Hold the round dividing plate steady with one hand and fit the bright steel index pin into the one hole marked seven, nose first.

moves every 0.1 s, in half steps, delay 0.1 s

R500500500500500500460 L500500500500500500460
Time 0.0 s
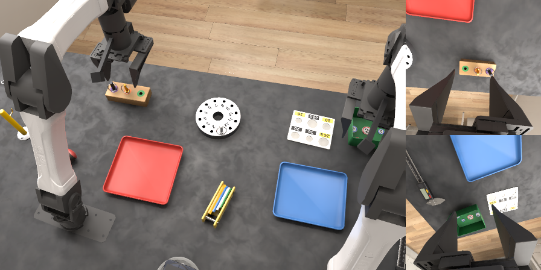C562 R574683339499600499405499533075 L435684387500600500405501533075

R487502508501500504460 L515500494502504498460
R463506523505498511463 L540498487505512495470
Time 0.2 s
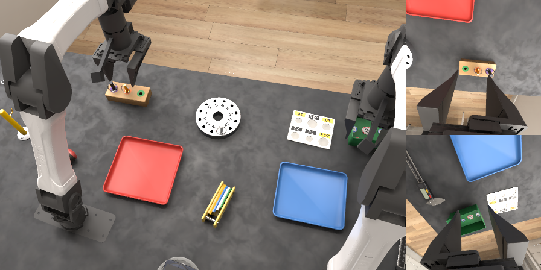C562 R573683339498600499405499532038 L435684387501600500405501532040

R432510539508496519500 L570498473507520493500
R404512554510494528500 L598496461511528489500
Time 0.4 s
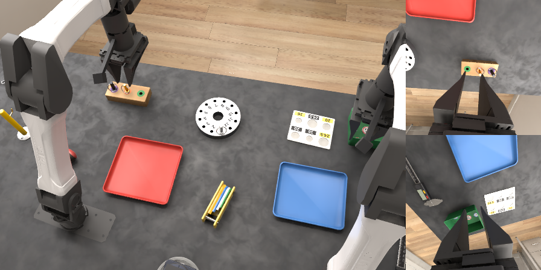C562 R569684341494600501405494532023 L440685386502600501407502538032

R387514560510494534500 L615494451514534488500
R381516563509494536500 L620496447514536488500
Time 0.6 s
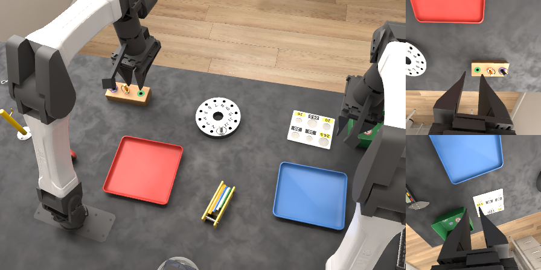C562 R560685345485599503406484530023 L449685382505600504412503546032

R379518563509492536500 L620500445514536488500
R378518565511492536500 L619508443511536489500
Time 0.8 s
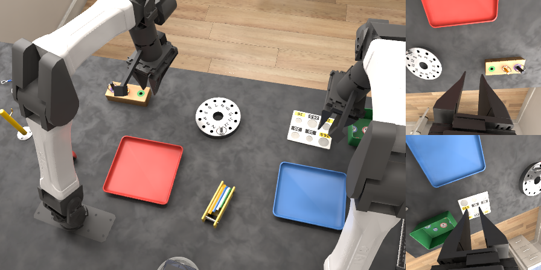C562 R553686349477597505407477528023 L457685379508599506416503554032

R379518563511492538500 L619508441513536490500
R379518563511494538500 L621500441516538488500
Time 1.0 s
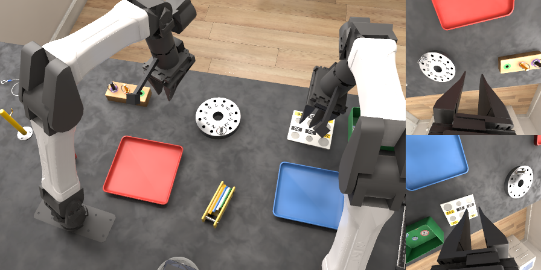C562 R543687354467594508409466525023 L467685375512599509422504562032

R379522561509494538500 L619504441516538488500
R381526561509494536500 L617512441514538488500
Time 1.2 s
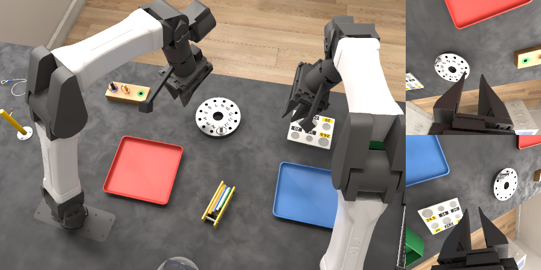C562 R530689360455589510414454521023 L480685369518598513431503573032

R388536556507494535500 L610526446513536490500
R399548547506494533500 L597538452511534493500
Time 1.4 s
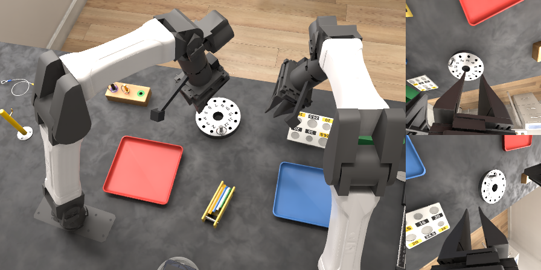C562 R523690364448585511417447519023 L486686365522597514437503578032

R421552534505494527500 L573544463509528495500
R446550523503496521500 L548546476506522497500
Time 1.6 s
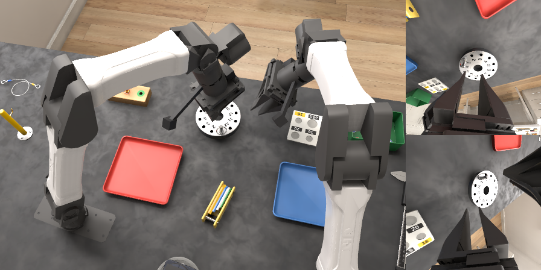C562 R514695369439578513423438516023 L496690360526595515446502584032

R468540510502496514500 L526538487506516499500
hold
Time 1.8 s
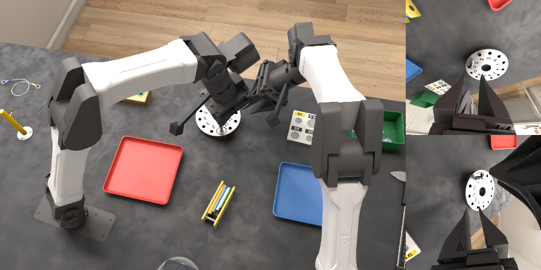C562 R511697370436575514426434513023 L499692359529595515451501587032

hold
L498518498
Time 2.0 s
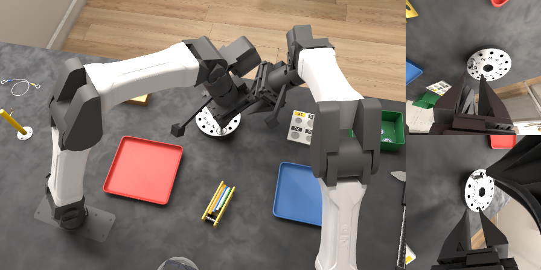C562 R511698371435575514427433513023 L499692359529594516451501587032

hold
hold
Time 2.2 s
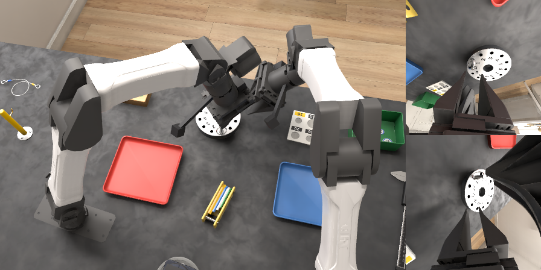C562 R511698371435575514427433513023 L499693359529594515452501587032

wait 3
R483534504500494500500 L498524498498502502500
R472550510503490496500 L498534498
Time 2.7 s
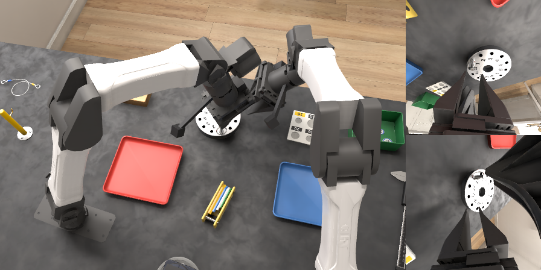C562 R511698371435575514427433513023 L499693359529594515451501587032

R475564505 L499540496496502501500
R486562498499494496500 L501538496
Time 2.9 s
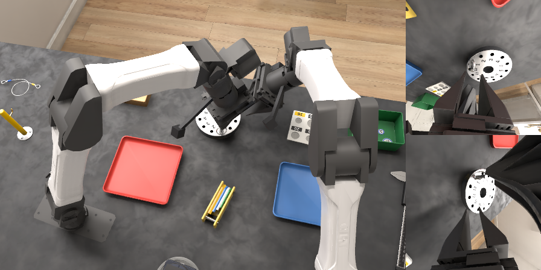C562 R509701371435575513426434511023 L499695359529594515451501587032

R495550495498498498500 L501536496
R499542494 L498534500498502502500
